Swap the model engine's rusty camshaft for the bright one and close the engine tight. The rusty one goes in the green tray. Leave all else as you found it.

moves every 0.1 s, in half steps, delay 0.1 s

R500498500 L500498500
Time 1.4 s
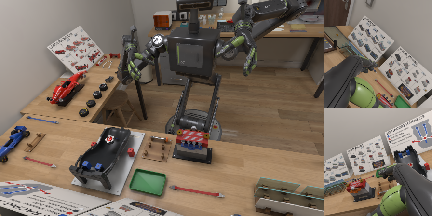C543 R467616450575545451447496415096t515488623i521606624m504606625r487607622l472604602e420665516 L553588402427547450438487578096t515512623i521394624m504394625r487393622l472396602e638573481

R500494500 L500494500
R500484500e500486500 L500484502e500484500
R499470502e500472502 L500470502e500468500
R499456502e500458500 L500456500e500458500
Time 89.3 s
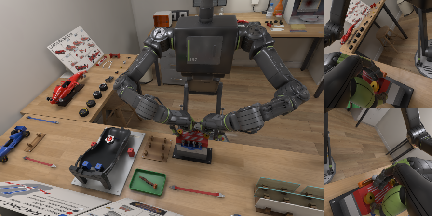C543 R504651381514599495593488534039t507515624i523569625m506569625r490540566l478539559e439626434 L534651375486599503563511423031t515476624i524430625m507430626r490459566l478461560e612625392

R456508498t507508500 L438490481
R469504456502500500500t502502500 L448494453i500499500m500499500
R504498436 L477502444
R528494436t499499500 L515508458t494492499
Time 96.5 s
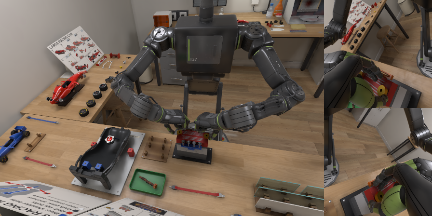C543 R499652382514599496593488534031t515524624i523570625m506570625r490540566l478539559e439626435 L528650374486599503563511423037t514482625i524431625m506430625r490459566l478461560e607623391

R500498447500500500500 L480500457t500492499
R527494438 L517506459t500496500
R545488463m500492498 L551508488t500499500
R548488503i499493499m500498500 L565508522t500501500
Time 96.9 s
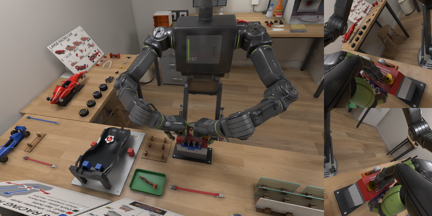C543 R502652372514599497593488534032t515524624i524571625m506570625r490540566l478539559e446623428 L528651366486599503563512423032t515475624i523428626m506430625r490459566l478461560e603622390

R529492547i500498500e488520517 L551504552e567516515
R502496571i500500501e466526539 L527496562i500508499
R471504562i500501500 L486490544m501506499
R454510541t508507500 L450486516i501500500
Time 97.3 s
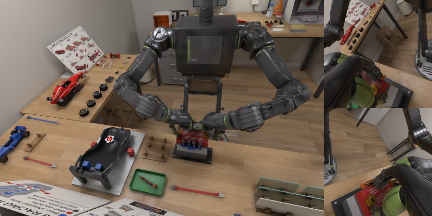C543 R503651382513599496593489534038t511517624i524570626m506570625r490540566l478539559e440627434 L533651376486599503563511423031t515476624i524431625m506430625r490459566l478461560e612624393

R456510498t506509500 L438490481i500499500m500501500
R469504456t501502500 L448494453
R502498436 L477502446
R528492436 L515508458t493492499
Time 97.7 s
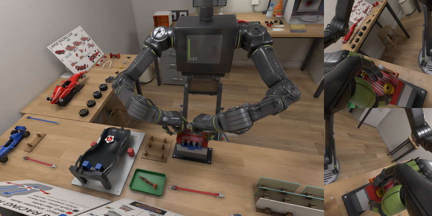C543 R498653377514599497593487535036t516524624i525574626m507576627r490540566l478539559e442625432 L524650369487599504563511423033t516478625i524430625m506430625r490459566l478461560e600621390

R545488465i499496500m499493498 L551508488t498498500
R548486505i499493499m500499499 L565506524
R529490547i500498500 L551502552t501501500
R502496571m500501500 L527496562i500508499
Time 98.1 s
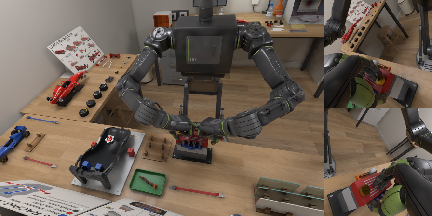C543 R505651376514599496593488534031t515524624i524569625m506570625r490540566l478539559e445625429 L533652371486599503563511423034t514476624i524428625m506425627r490459566l478461560e610624392

R471504562i500501500 L486490544
R452510542t509507500 L450488516i500501500e462490488
R454510498t506509499 L440490481
R469504456t501502500 L450494452t499499500
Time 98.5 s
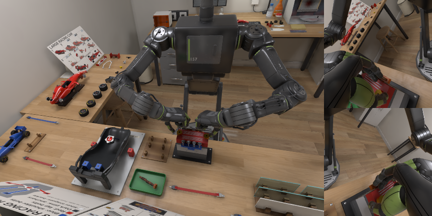C543 R498653383514599496593489534031t516524624i524570625m506570625r490540566l478539559e438627436 L527650375487599503563511423036t524481625i523431625m506430626r490459566l478461560e606623391

R504498436 L477500444
R528492436 L515508458t494492499
R545488465i499496500m500492499 L549510491t498498500
R548486505i498492499m500498500 L565506524t500499500
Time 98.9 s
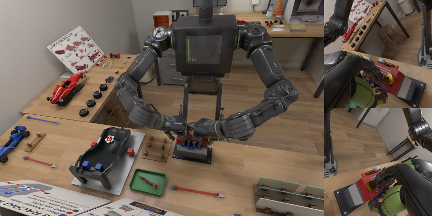C543 R502652372514599497593488534032t515524624i524571625m506570625r490540566l478539559e446624428 L528652366486599504563512423032t514476624i523428626m506430626r490459566l478461560e603622390

R529490547i500498500 L551500552t501501500
R502498569m500501500 L527496562i500508499
R471504562i500501500 L486492544i500502500
R454510541 L450488516
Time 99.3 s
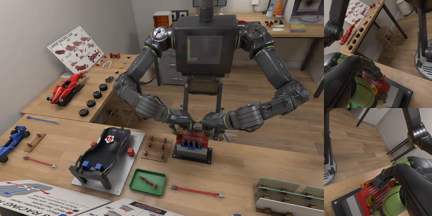C543 R503652382513599496593489534038t511517625i524569625m506570625r490540566l478539559e440626434 L533652376486599503563511423031t515476624i523431625m506430626r490459566l478461560e612625393

R456510498t506508499 L440488481i500499500e438478481
R470506458t501502500 L450494452
R502498436 L479500443t491494500
R528492434 L515508458t493492499
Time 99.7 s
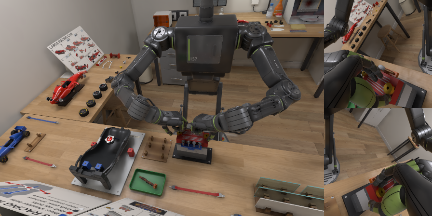C543 R498653377514599497593488535036t515524624i525574626m507576627r490540566l478539559e442625432 L524650369487599504563511423033t516478625i523430625m506430626r490459566l478461560e600621390

R545486463m499492499 L549510489t498498500
R548486505i499493499m500498500e520506489 L563508524
R530492549i500498500 L551500552t501501500
R502498571m500501500 L529494561i500508499
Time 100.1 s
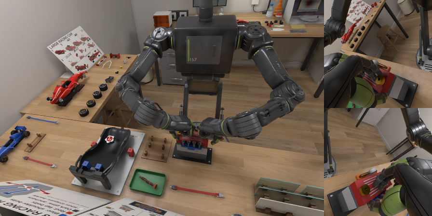C543 R506651376514599496593488534031t515524625i524569625m506569625r490540566l478539559e445625429 L533652371486599503563511423034t514476625i523428626m506425627r490459566l478461560e610624392

R471504562i500501500 L486490544i500503500
R452510542t509506500 L451488518i500501500
R454508498t509509499 L438490481
R470504458t502503499 L448496453i500499500
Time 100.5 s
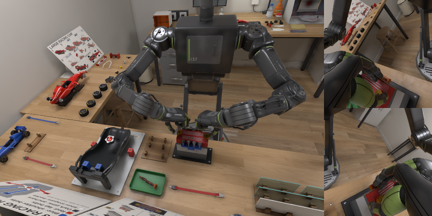C543 R498653383514599496593489534032t516524625i524570625m506570625r490540566l478539559e438627436 L527650375487599503563511423036t524482625i523431625m506430626r490459566l478461560e606624391

R504498436t499500500 L477502444t491494499
R528492434 L515508458t493492499
R545488463m499492498 L551508488t498498500e540500503
R549488507i498493499m500498499 L565506524t500499500
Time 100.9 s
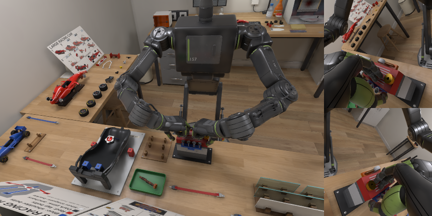C543 R502652372514599497593488534032t515524624i524571625m506570625r490540566l478539559e447624428 L528652366486599504563512423032t514476624i523428626m506430626r490459566l478461560e603622390

R530490549i500498500 L551502554t501501500
R500496572m500501500 L527494562i500508499
R471504562 L485490542
R452510542t510506500 L450488516i500501500
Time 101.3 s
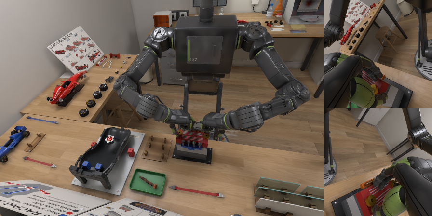C543 R503651382513599495593489534039t507516624i524570625m506570625r490540566l478539559e440627434 L533651376486599503563511423031t515476624i523431625m506430626r490459566l478461560e612625393

R455512500t511510499 L438490481
R470506458t503503499 L448494454
R504498436t500500501 L477500446t491494499
R528492434t498499500 L514506456t492491499
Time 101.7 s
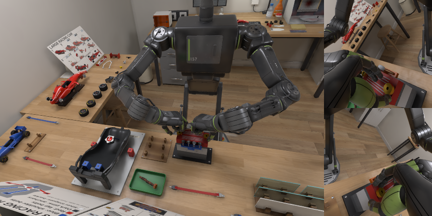C543 R498653377514599497593488535035t516525624i525573626m507576626r490540566l478539559e442625432 L524651369487599503563511423033t516478624i523431625m506430626r490459566l478461560e600622390

R540488468m500492499 L545508490t498497500
R537488510499494502500t499500500i498493499m500498500 L553504525498492500500t500499500e567514513
R512494532498456500500i499499500 L527500537498456499500t501501500i501501500e583520522
R485500534498424500500t500503500i500495500m500495500e533470466 L496494528498424500500t501495500i501503499m500506500e578520525
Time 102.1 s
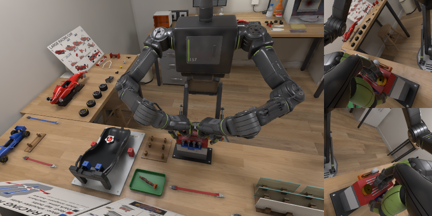C543 R503652375514599498588489547030t515524624i523569625m506569625r490540566l478539559e447623427 L531652370487599500573510433031t514476624i524428626m506430626r490459566l478461560e612624392

R484502520500442500500t500505500e522466472 L487494515500442502500t501495500m500501499
Ri500495500m500495500e509478486 Li500499500m500499500
R496500501500496500500t500504500i500495500m500495500 Lt500496500
Rt500499500i500495500m500495500 L497498503t500500499m500501500
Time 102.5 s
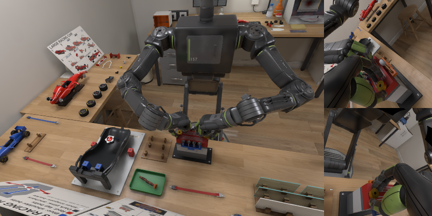C543 R501652378514599502573489568020t515528624i524564626m506563625r490540566l478539559e450619423 L529652371486599497588511453026t515471624i524428625m506431625r490459566l478461560e618626395

Ri500499500m500495500 Lt501493498i499504499m500505499r500500499l500500499
Rt501505499i499496499m500498499 Lt501483495i499509498m500509497r500500497l501500497
Rt502517495i498492497m500494496r500500498l501501498 L499498502500498500500t503474491i498513497m499512495
Rt502521493i498489496m499492495r500500497 Lt503474490r500500497l501499497
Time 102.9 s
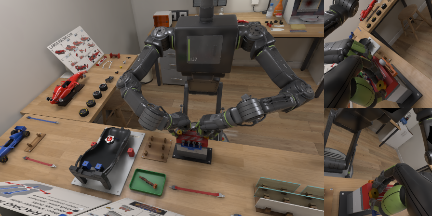C543 R502652378514599501573489568017t515530624i524563626m506560625r490540565l479539559e450619423 L530652371486599497588511454016t515468623i523436624m506437624r490459564l479461557e618626395

Rt502519494l501501497 Lt503475490i499508498m500510496r500500497l501499497
Rm499492497r500500497
Ri499488496m500492497r500500497l500500498 Lr500500497l500500498
Rr500500497l500500498e499490496 Ll500500498
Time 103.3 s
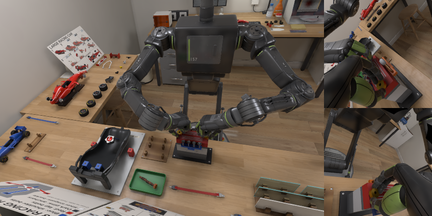C543 R502652378514599501573489568015t514531624i524562625m506559624r490540561l479540556e450619423 L530652371486599497588511454015t515467623i523436624m506438623r490459560l479460554e618626395

Lm499509497r500499497l500500498
Rm500493497r500500497l500501498 Lt502475490r500499497l500499498
Rl500501498 L495498505
R497498503500504500500r500501498l500501498 L495500505500506500500
